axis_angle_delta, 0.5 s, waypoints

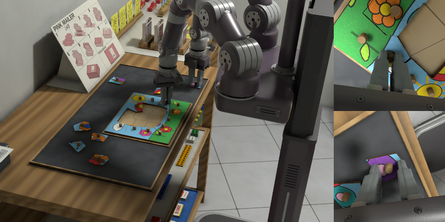R 314 -307 28, 0 1 -100, -97 26 1, 28. L 375 -101 32, 0 0 -100, 81 58 0, 10. Base. Camera -156 1605 1041, 25 -82 -51, -95 -32 4

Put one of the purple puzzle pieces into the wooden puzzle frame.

right position: 0.0 0.0 0.4; gripper: 0.0
left position: 0.1 0.0 0.0; rotation: 0.64 -0.75 0.17 0.1; gripper: 0.0
base: 0.0 0.0 0.0
